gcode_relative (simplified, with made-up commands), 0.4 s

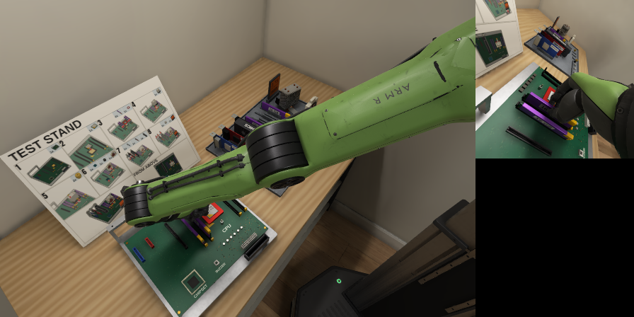R 412 -467 65, 0 5 -100, -96 -27 -2, 1, tips 16 39 124, 24 55 125, 7 55 125, -10 43 56. Base. Camera 482 -114 730, -32 -54 -78, -86 51 0

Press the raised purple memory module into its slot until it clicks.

G91 G1 X0.0 Y0.0 Z0.0 A0.0 B0.0 C0.0 S5.5
M100 (thumb) -3.8 -37.1 19.2
M100 (index) 3.8 20.1 8.3
M100 (middle) 2.4 19.6 9.6
